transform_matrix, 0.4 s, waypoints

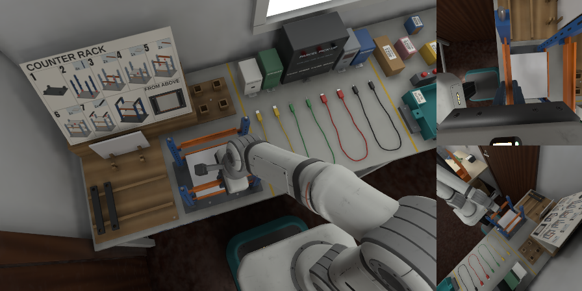R 378 169 1036, 1 23 -97, 100 -5 0, 13. Camera 206 235 1894, 30 -10 -95, -35 -94 -1
matrix: 0.045 0.999 0.015 0.378 0.971 -0.047 0.234 0.169 0.234 0.004 -0.972 1.036; gripper: 0.013

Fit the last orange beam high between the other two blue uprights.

matrix: 0.055 0.998 0.017 0.377 0.971 -0.057 0.234 0.168 0.235 0.004 -0.972 1.031; gripper: 0.000
